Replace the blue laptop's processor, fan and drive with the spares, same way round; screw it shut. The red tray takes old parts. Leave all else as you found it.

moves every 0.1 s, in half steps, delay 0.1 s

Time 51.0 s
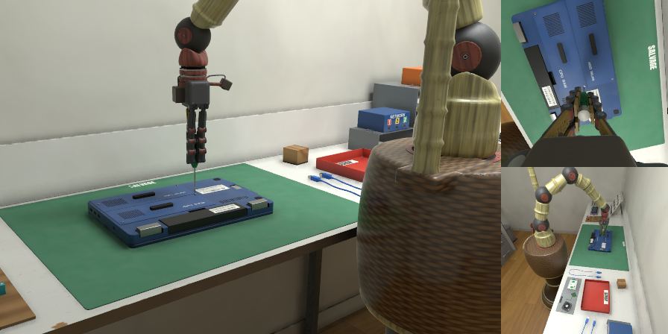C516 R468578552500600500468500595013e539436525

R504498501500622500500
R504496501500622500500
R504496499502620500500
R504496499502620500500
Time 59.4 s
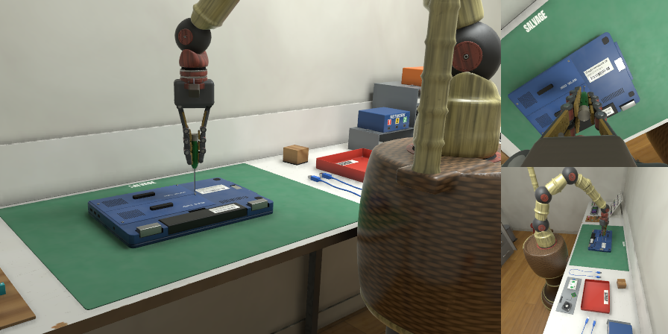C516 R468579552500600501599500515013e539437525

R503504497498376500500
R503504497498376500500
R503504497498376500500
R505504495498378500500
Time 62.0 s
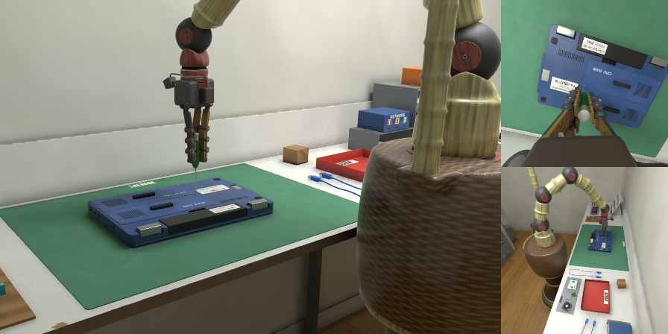C516 R468578552500600500437500422013e540436525

R502496500500620500500
R502496500502620500500
R502496500500620500500
R500496500500622500500
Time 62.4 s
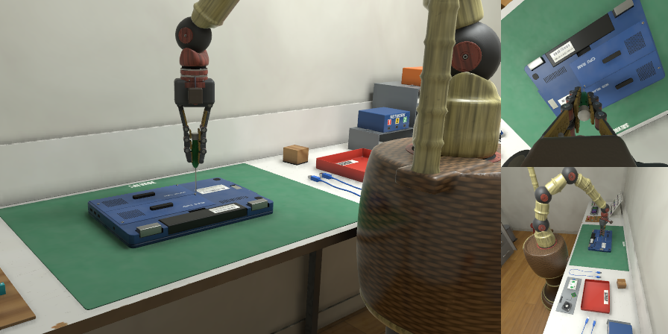C516 R468578552500600500400500494013e540436525

R502498500500622500500
R502498500502620500500
R502496500502620500500
R502496501500620500500
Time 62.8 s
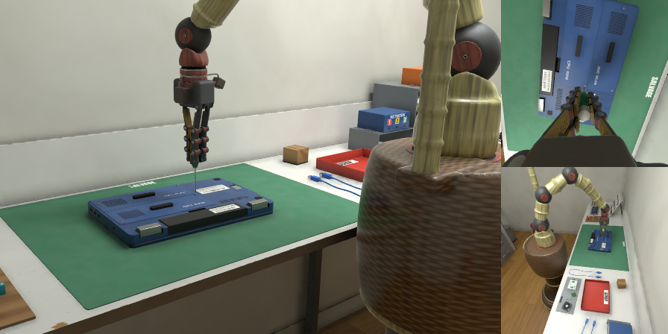C516 R468578552500600500431500573013e539436525

R502496501500622500500
R502496501500622500500
R502496501500620500500
R504496501500620500500
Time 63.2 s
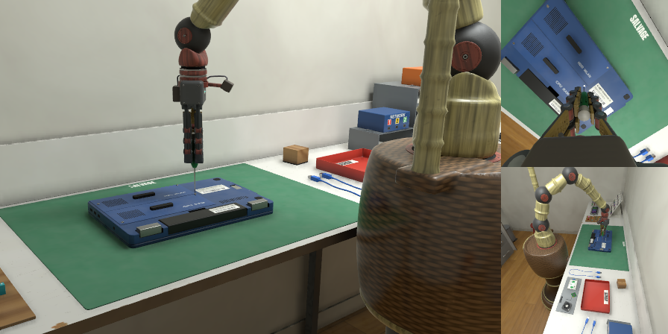C516 R468578552500600500511500599013e539436525

R504496501502620500500
R504496499502622500500
R504498499500622500500
R504498499500620502500
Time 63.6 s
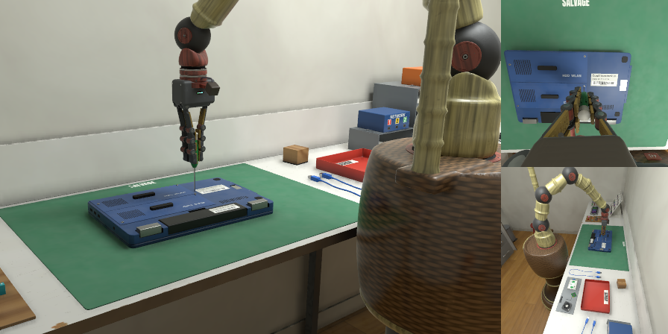C516 R468578552500600500583500556013e539436525

R504496501500620502500
R504496499502620500500
R504496499500614500500
R504502499500574500500
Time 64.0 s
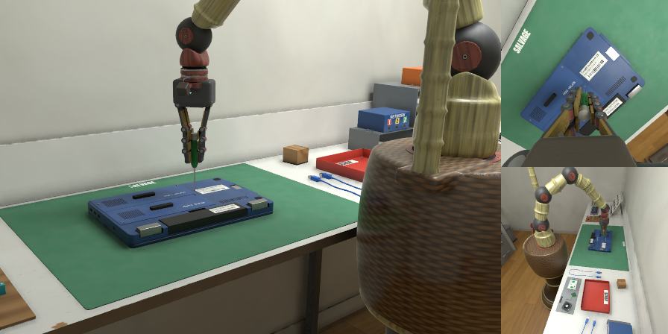C516 R468578552500600500596500473013e540436525

R506506499
hold
hold
hold
